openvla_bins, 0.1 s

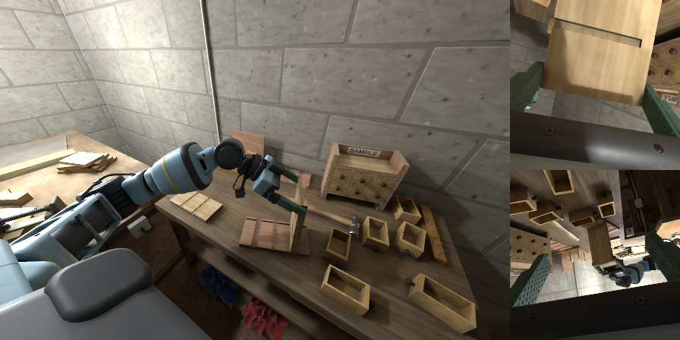R 508 178 151, -59 32 74, -59 46 -67, 110. L 116 64 451, 85 50 17, 17 -56 81, 109. Base. Head 31 34. Camera 1330, 0 -82 -57

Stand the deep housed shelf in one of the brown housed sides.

128 128 128 128 128 128 255 128 128 128 128 128 128 255 128 128 128 128 128
